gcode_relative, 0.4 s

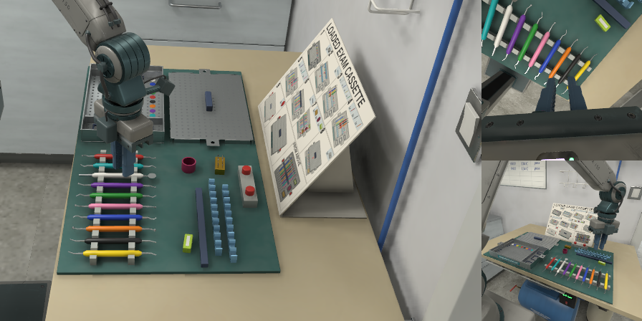R 471 -263 180, 0 1 -100, 61 -79 -1, 18. Base. Camera 492 -1229 949, 16 78 -61, 99 -12 10

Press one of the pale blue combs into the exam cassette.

G91 G1 X74.8 Y7.5 Z-26.5 A-0.1 B0.1 C16.7 S17.9
